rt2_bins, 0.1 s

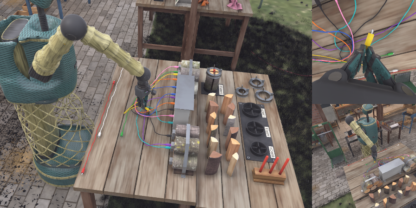R 657 -287 160, -1 0 -100, -61 -79 1, 5. Base. Camera 710 -1627 1405, 2 74 -68, 100 2 5

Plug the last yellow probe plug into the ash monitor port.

0 144 143 130 129 128 150 255 128 128 128
